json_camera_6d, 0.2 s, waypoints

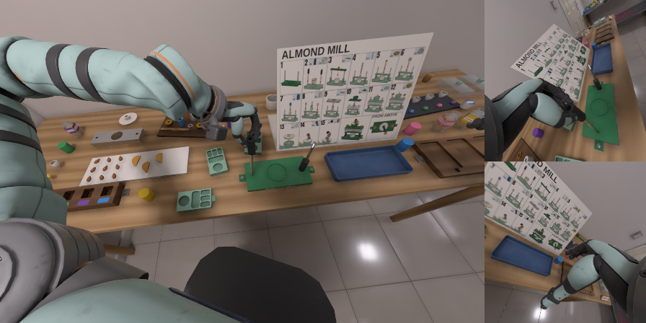R 404 -26 261, 6 55 83, 29 -81 51, 81, tips 13 -10 103, 18 89 104, 3 90 105. L 17 -52 375, 24 62 75, -68 66 -33, 13, tips 13 -25 105, 20 -52 106, 5 -50 105. Base. Head 17 46. Camera 468, -6 -54 -84
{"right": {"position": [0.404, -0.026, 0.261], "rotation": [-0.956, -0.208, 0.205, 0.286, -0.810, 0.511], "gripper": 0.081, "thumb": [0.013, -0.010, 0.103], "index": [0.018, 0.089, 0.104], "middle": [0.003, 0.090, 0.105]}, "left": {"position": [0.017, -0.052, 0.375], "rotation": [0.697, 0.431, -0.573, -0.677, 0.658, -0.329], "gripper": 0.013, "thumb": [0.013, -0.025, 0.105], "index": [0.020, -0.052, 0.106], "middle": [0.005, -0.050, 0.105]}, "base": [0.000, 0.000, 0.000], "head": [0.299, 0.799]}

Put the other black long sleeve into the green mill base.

{"right": {"position": [0.404, -0.026, 0.261], "rotation": [-0.956, -0.208, 0.206, 0.286, -0.811, 0.511], "gripper": 0.081, "thumb": [0.013, -0.010, 0.103], "index": [0.018, 0.089, 0.104], "middle": [0.003, 0.090, 0.105]}, "left": {"position": [0.017, -0.052, 0.375], "rotation": [0.697, 0.431, -0.573, -0.677, 0.658, -0.329], "gripper": 0.000, "thumb": [0.014, -0.029, 0.104], "index": [0.019, -0.048, 0.105], "middle": [0.005, -0.050, 0.105]}, "base": [0.000, 0.000, 0.000], "head": [0.299, 0.799]}
